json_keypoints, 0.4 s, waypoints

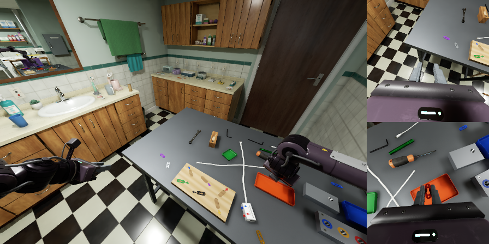R 495 -407 941, 34 -45 -83, -80 -60 -1, 15. L 421 360 1031, 65 -17 -74, -26 -97 0, 30. Base. Camera 142 7 1475, 81 6 -58, 8 -100 0
{"right": {"points": [454.1, -353.9, 1039.9, 509.2, -397.0, 940.9, 481.4, -417.9, 940.6]}, "left": {"points": [343.5, 381.2, 1119.6, 414.9, 336.2, 1030.7, 427.8, 384.4, 1030.7]}, "base": [0.0, 0.0, 0.000]}

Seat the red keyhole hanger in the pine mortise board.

{"right": {"points": [415.1, -228.3, 1044.0, 460.2, -269.0, 940.0, 444.4, -281.3, 939.9]}, "left": {"points": [343.7, 381.7, 1119.2, 415.0, 336.7, 1030.4, 427.9, 384.8, 1030.3]}}
